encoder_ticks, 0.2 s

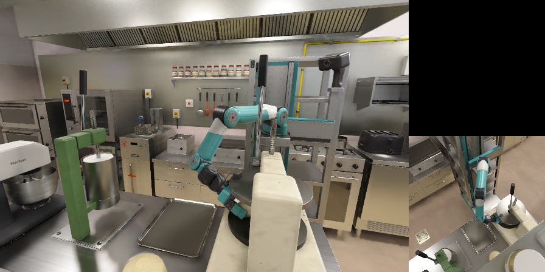R joints 38 80 75 -70 34 -78, 698 -194 155, 19 85 -50, 98 -21 0, 78. Torso joints 942. Camera 1373 -151 592, -93 -29 -24, -29 96 0
2486,2956,2896,1251,2435,1163,78,942

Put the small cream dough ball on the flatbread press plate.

2521,2975,2846,1222,2475,1188,78,942
